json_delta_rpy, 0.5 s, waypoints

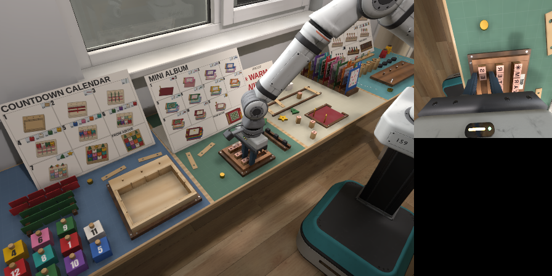R 490 -390 778, 0 0 -100, -18 -98 0, 27. Base. Camera 1018 -24 1416, -51 -56 -65, -72 69 -3

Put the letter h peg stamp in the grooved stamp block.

{"arm": {"position": {"x": -7.6, "y": 0.9, "z": 28.5}}}
